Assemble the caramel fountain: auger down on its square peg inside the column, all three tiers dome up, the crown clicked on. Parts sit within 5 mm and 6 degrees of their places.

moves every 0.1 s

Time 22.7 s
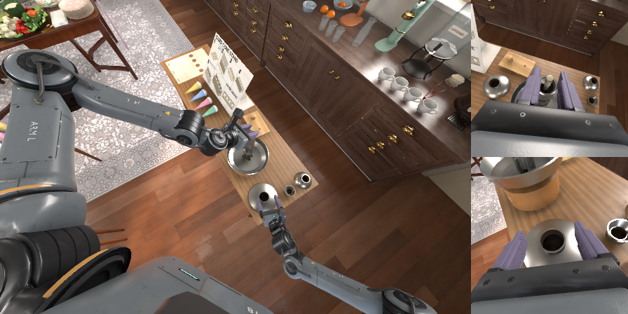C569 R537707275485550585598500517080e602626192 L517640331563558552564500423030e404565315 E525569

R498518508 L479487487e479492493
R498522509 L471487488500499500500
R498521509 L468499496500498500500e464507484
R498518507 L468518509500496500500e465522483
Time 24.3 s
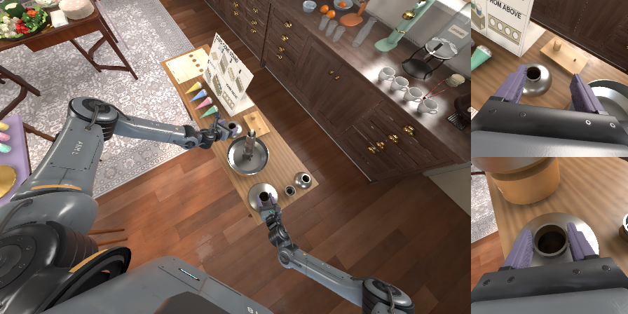C569 R536719280485550585598500518057e595632196 L493688369546557568583500444074e404592311 E525569

L499538532500495500500e529526499
L499537532500494500500e532527497
L500532528500495500500
L501525521500496500500
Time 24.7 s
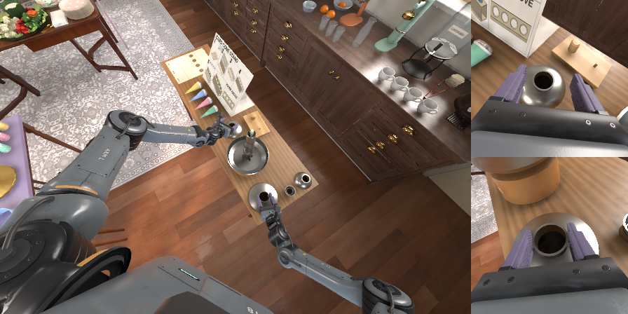C569 R536719280485550585598500518057e595632196 L493704382541557571587500450074e418604310 E525569

L500516513500497500500
L500506505
hold
hold
hold
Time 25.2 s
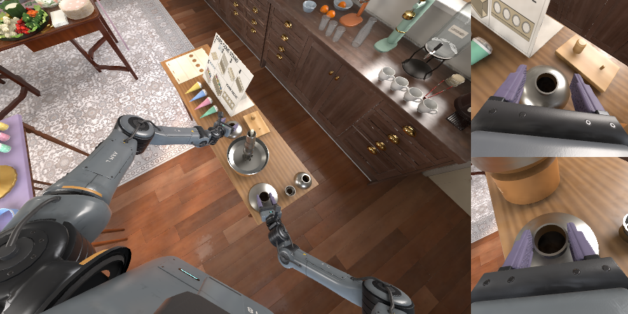C569 R536719280485550585598500518057e595632196 L493706384540557572588500452074e422608309 E525569

R500488500
R500475500
R501467501
R500465501500500500500
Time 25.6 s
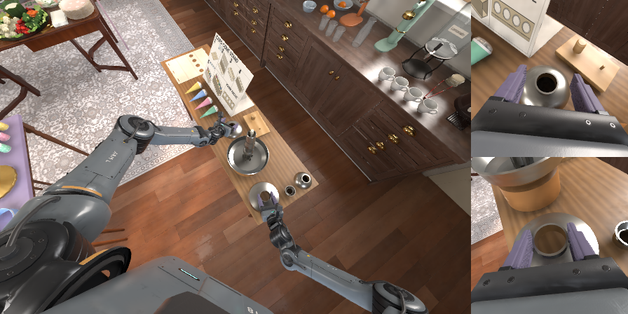C569 R536710280485550585598500517057e600628195 L493706384540557572588500452074e422608309 E525569

R500464500
R500464500e515484499
R500464502
R500464503
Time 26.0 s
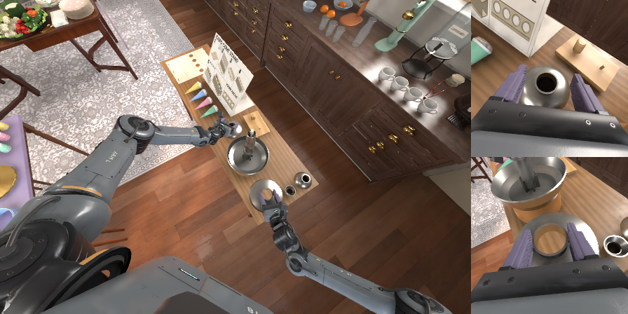C569 R536694280485550585598500517057e606621194 L493706384540557572588500452074e422608309 E525569

R498461505
R497456509
R497453513500499500500
R496452515500498500500e512479508
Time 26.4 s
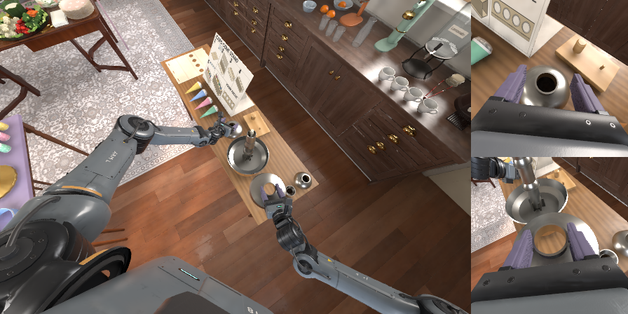C569 R535675283485551585598500518057e612614193 L493706384540557572588500452074e422608309 E525569

R496451515e512478510
R496451515501499501500e511477510
R496451515501498500500e510476510
R495451516500498500500
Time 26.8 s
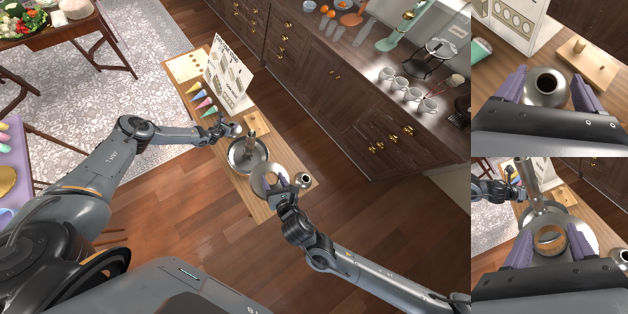C569 R533653290483550585598500520057e617604198 L493706384540557572588500452074e422608309 E525569

R495451516
R495451517500499500500
R493453521500498500500
R491457525500498500500e496467538
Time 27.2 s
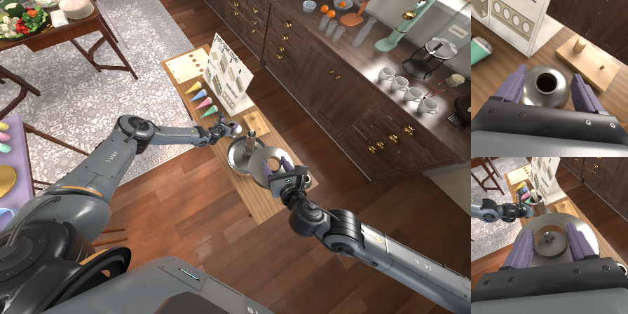C569 R531631298481550585597500522057e619591207 L493706384540557572588500452074e422608309 E525569

R487465531e490472545
R484473538499499500500e483480546
R480485542499498500500e479489542
R479496544500498500500e477498536
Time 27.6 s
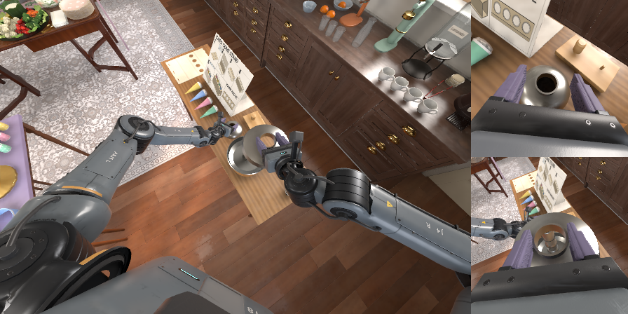C569 R524619314479550584597500525057e612582227 L493706384540557572588500452074e422608309 E525569

R478507543e476505532
R479516540500499500500
R485528528
R493536514 L500500500
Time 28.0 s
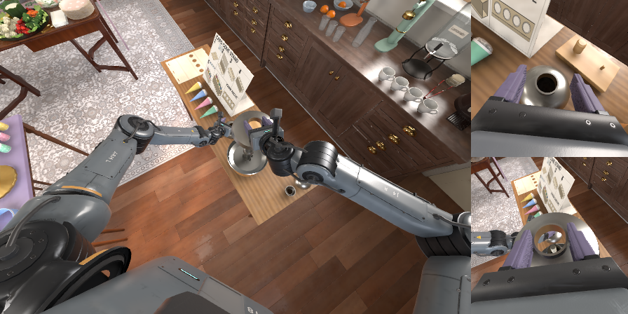C569 R516624330477550583596500526057e602585239 L493706384539557572588500452074e422608309 E525569

R498535504
R500528500
R501516499
hold
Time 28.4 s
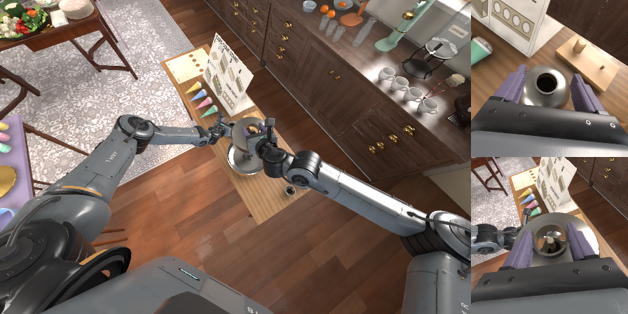C569 R514637333477550583596500526057e600591238 L493706384539557572588500452074e422608309 E525569

hold
hold
R500505499
R500511498
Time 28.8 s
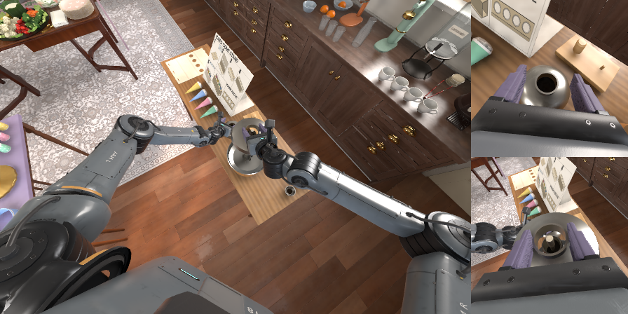C569 R515639332477550583596500526057e601591238 L493706384540557572588500452074e422608309 E525569

R499518499
R499525500
R500530500
R500530500
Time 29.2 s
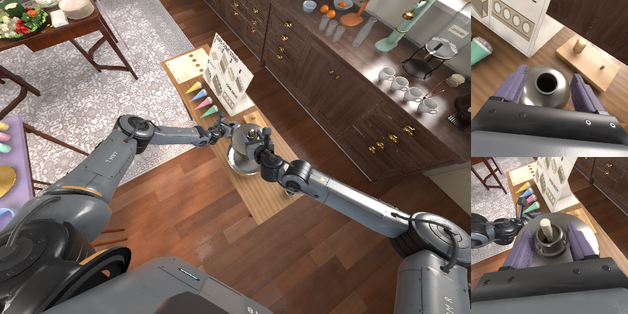C569 R514649332477550583596500527057e599596238 L493706384539557572588500452074e422608309 E525569

R500530499
R500529499
R500526500
R500521500
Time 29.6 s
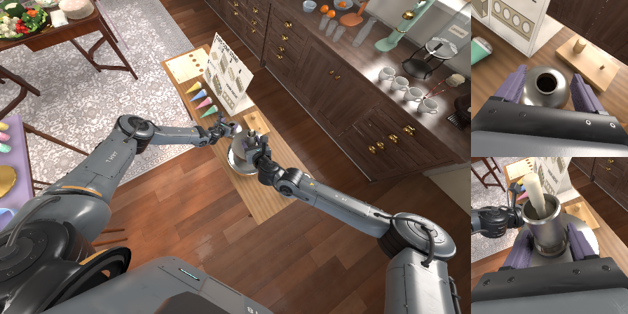C569 R514663332477550583596500526057e596601238 L493706384539557572588500452074e422608309 E525569

R501511500
R501503500
hold
hold
R500500500
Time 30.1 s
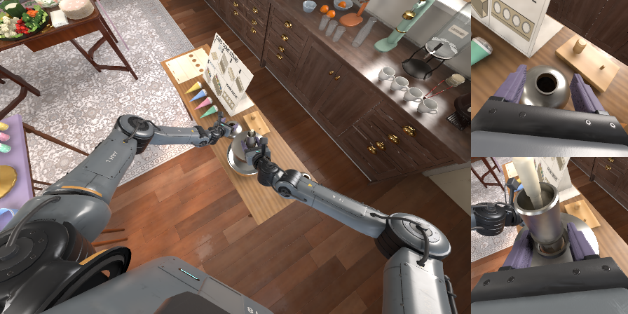C569 R515665332477550583596500526057e595603237 L493706384540557572588500452074e422608309 E525569

R500502500
R500504500
R500504500
R500503500
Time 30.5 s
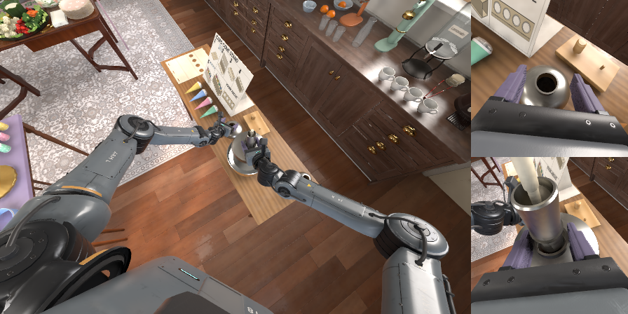C569 R515666332477550583596500526057e595603237 L493706384540557572588500452074e422608309 E525569

R500503500
R500504499
R499504499
R500505500
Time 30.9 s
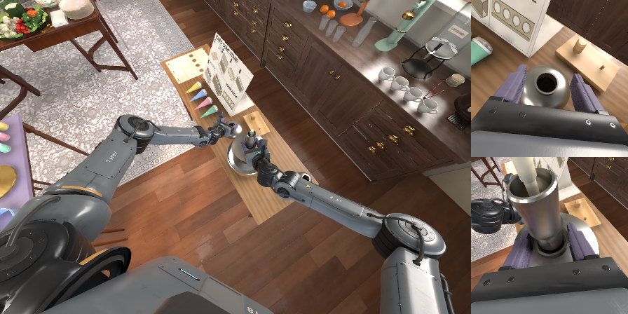C569 R514668332477550583596500526057e594604237 L493706384540557572588500452074e422608309 E525569

R500505500
R500505500
R500505500
R500505500
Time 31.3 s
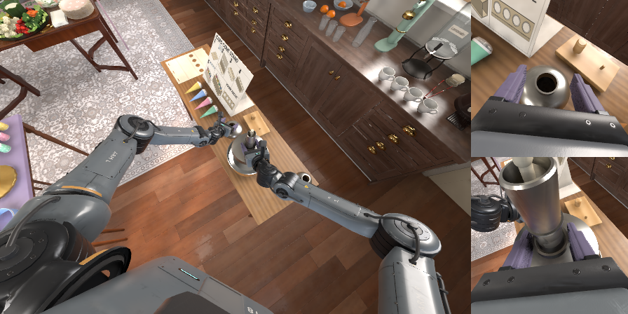C569 R514670332477550583596500527057e593605237 L493706384540557572588500452074e422608309 E525569

R500505500
R500505500
R500504500
R500504500
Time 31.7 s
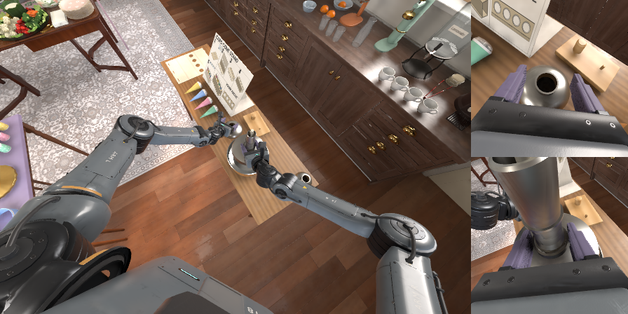C569 R514673332477550583596500526057e593606237 L493706384540557572588500452074e422608309 E525569

R500505500
R500506500
R500505500
R500505500
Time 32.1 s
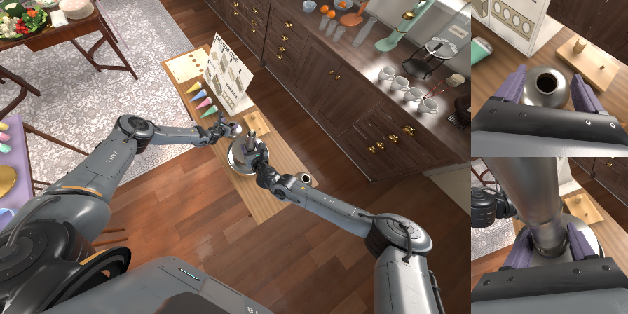C569 R514675332477550583596500526057e592607237 L493706384540557572588500452074e422608309 E525569

R500505500
R500505500
R500504500
R500504500
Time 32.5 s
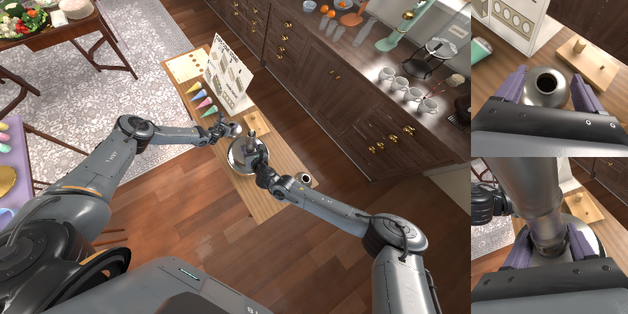C569 R514677332477550583596500526057e591609237 L493706384540557572588500452074e422608309 E525569

R501505500
R500505500
R500505500
R500505500
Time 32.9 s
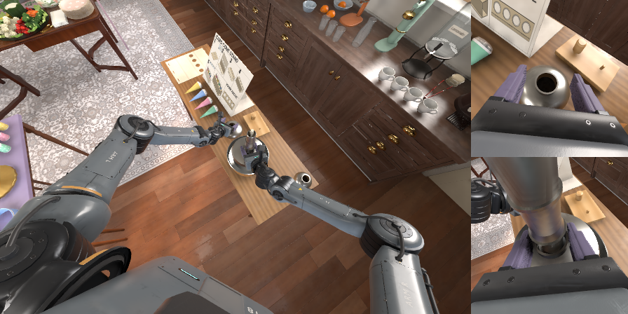C569 R514680332477550583596500527057e590610237 L493706384540557572588500452074e422608309 E525569

R500505500
R500505500
hold
R500501500500499500500
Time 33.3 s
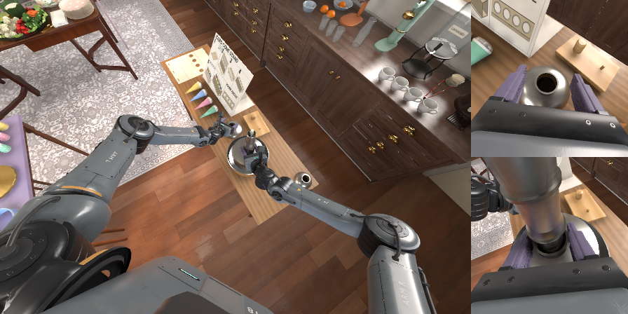C569 R514681332477550584596500526057e589611237 L493706384540557572588500452074e422608309 E525569

hold
hold
R500501500500500500518
hold
hold
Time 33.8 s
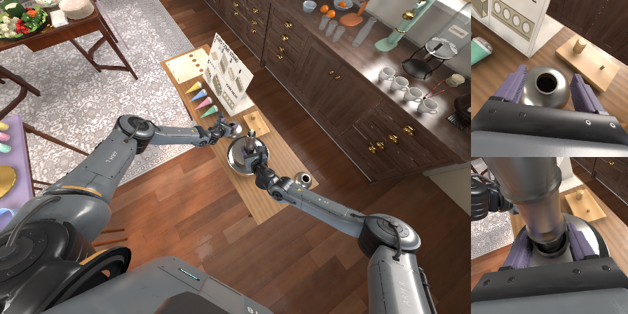C569 R514681332477550584596500527057e589610237 L493706384540557572588500452074e422608309 E525569

hold
R500500500
hold
R501499498 L500501501
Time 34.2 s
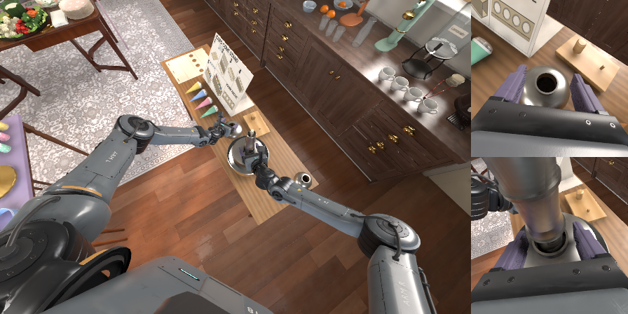C569 R514682332477550583596500527075e589611237 L493706384540557572588500452074e422608309 E525569

R503493488 L502508503
R508487478 L504517504
R518487471500502500500 L506523505
R526490469499504500494e526489480 L506523506
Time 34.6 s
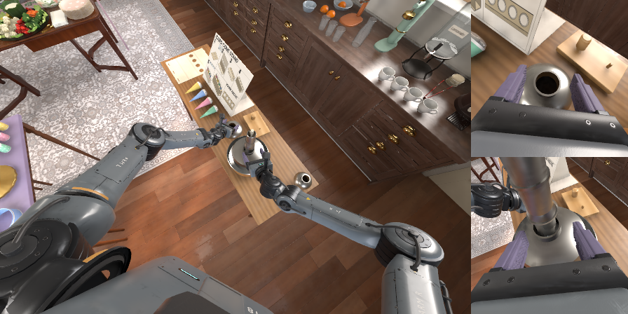C569 R520677322478550584597500525075e597608232 L494714386540557572587500452074e429614306 E525569

R537500475499506500500e524490479 L504520506
R547509484499508500500 L503515505500500500460
R551515486498509500504 L501508503500500500460
R552516486498509500500 L500502501500499500460
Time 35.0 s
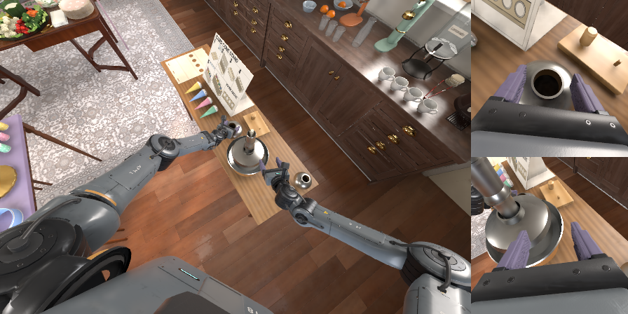C569 R541681313489552584599501513069e606605222 L495720388540557572587500452068e438621300 E525569

R552517487499509500500
R551519487499510500500 L500500500500500500460
R550521487498510500500 L500500500500500500490
R550522487498509500500e508499484 L499500500500500500490
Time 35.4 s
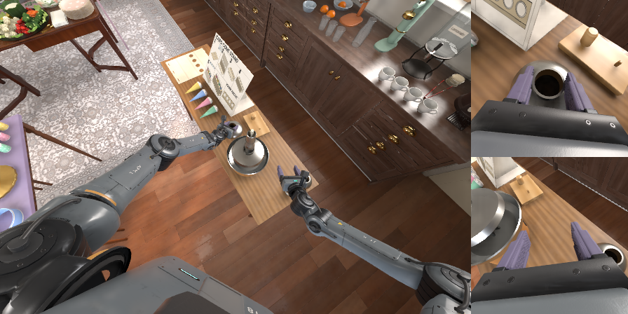C569 R564690307501554584600501498069e612605211 L495720388539557572588500452052e438621300 E525569

R549522487498509500500e505501487 L500500500500500500490
R549523488498510499500e503502487
R548526487498510499500e501505489
R546526487499509500500e500506490
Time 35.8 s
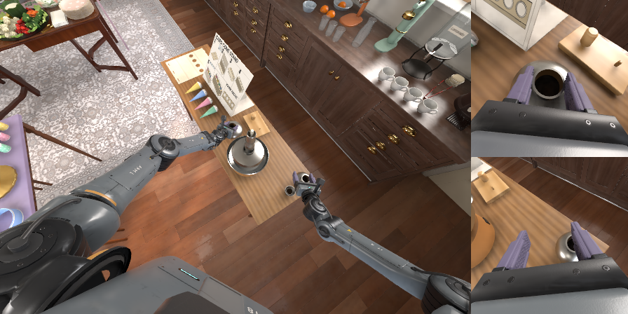C569 R585701302513557581599500484069e613606206 L495720388539557572588500452052e438621300 E525569

R537521490499507500500
R526515492499505500500
R514508496499503500500
hold
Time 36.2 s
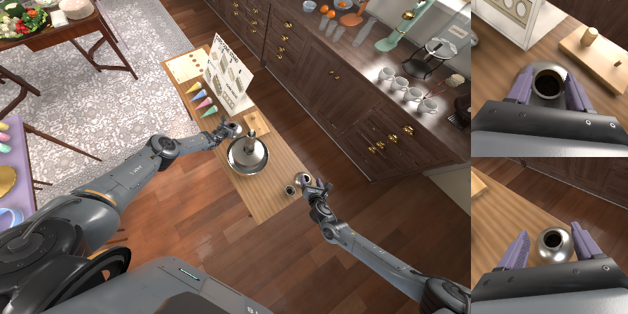C569 R595706299518558580597500478069e613608203 L495720388539557572588500452052e438621300 E525569

hold
hold
hold
L500488500
L500474499
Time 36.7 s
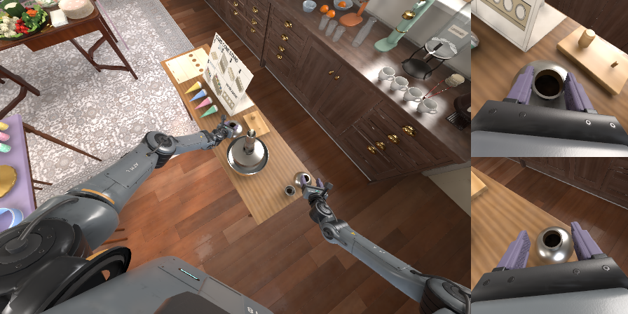C569 R595706299518558580597500478069e613608203 L496716387539557572588500452052e435619302 E525569

L500462499500501500500
L502457495500502500500
L504453492500503500500
L505450490500503500500e471461515
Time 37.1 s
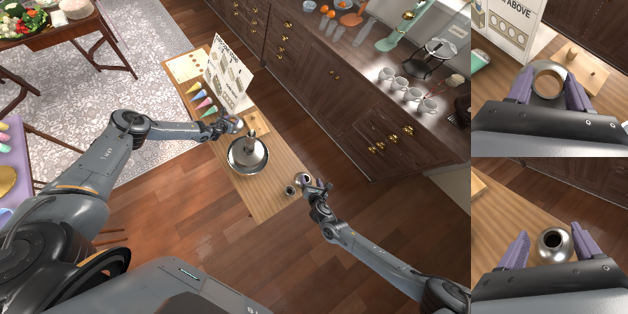C569 R595706299518558580597500478069e613608203 L497697385541557571586500450052e421604311 E525569

L505448490500503500500
L505448489500503500500
R500500500 L505448489500503500500
L505448489500503500500
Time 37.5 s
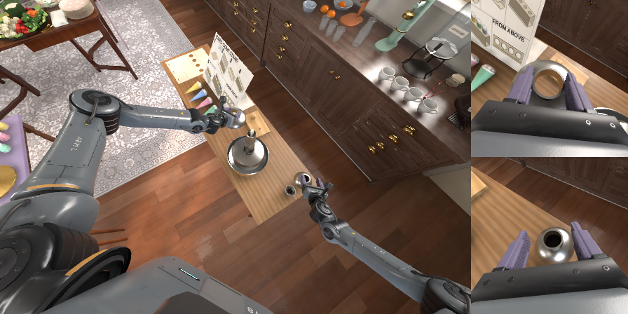C569 R595706299518558580597500478069e613608203 L499673379544557569584500446052e409588314 E525569

L505448489500503500500
L505448489500503500500e482472499
L505449489500503500500e484474498
L505448490500503500500e484475497
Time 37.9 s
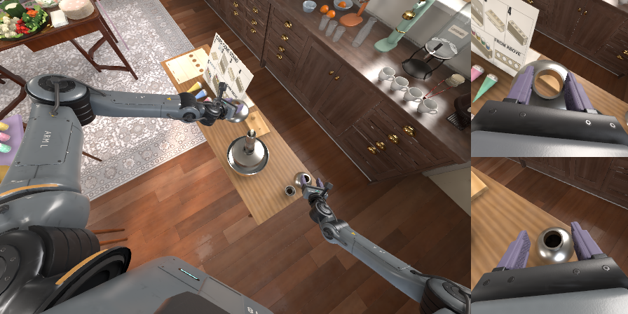C569 R595706299518558580597500478069e613608203 L501651374547557567581500442052e400577313 E525569

L505449489500503500500e487476497
L506449487500503500500
L508451482500503500500
L510454476500504500500
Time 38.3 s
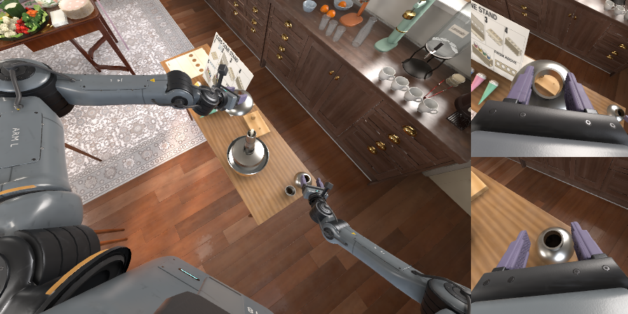C569 R593706301517558580598500479069e612607205 L501628368550557565579500439052e393566311 E525569

L513463468500504500500
L516471462499504500500
L518484456499504500500e510489504
L519496453500504500500e515492506
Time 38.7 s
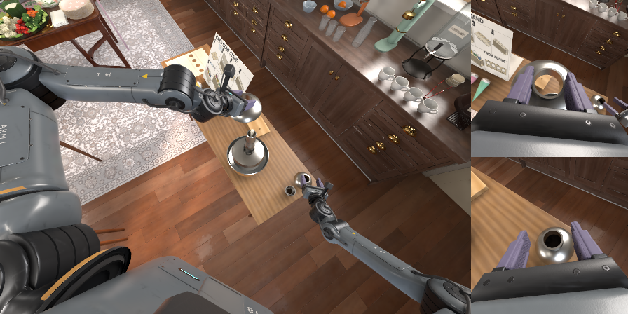C569 R595706299518558580597500478069e613608203 L511618349555557561574500433052e396561312 E525569

L519509453500503500500
L517518457500503500500
L512528469
L507535483500501500500
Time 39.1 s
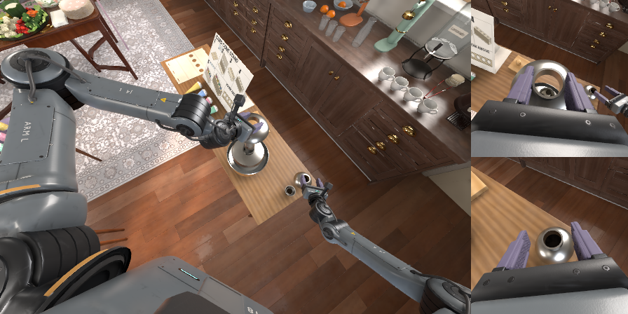C569 R595706299518558580597500478069e613608203 L517629333557558559572500431052e405564315 E525569

L503533493
L500526498e500512500
L499514500
hold
